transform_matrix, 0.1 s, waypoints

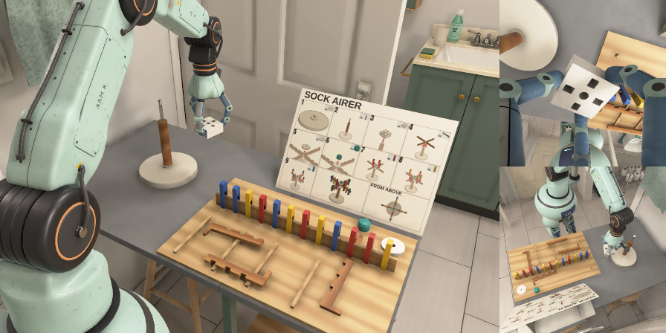R 573 -109 1023, 0 0 -100, -62 -78 0, 57, tips 0 -33 145, 33 18 146, -35 17 146. Base. Camera -402 -337 1540, 83 10 -55, 12 -99 0
matrix: 0.783 -0.622 0.002 0.573 -0.622 -0.783 0.000 -0.109 0.001 -0.001 -1.000 1.023; gripper: 0.057; thumb: 0.000 -0.033 0.145; index: 0.033 0.018 0.146; middle: -0.035 0.017 0.146
base: 0.000 0.000 0.000

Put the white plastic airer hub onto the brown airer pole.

matrix: 0.672 -0.741 0.000 0.619 -0.741 -0.672 -0.003 0.023 0.002 0.002 -1.000 1.108; gripper: 0.042; thumb: 0.000 -0.022 0.142; index: 0.009 0.011 0.138; middle: -0.010 0.011 0.138
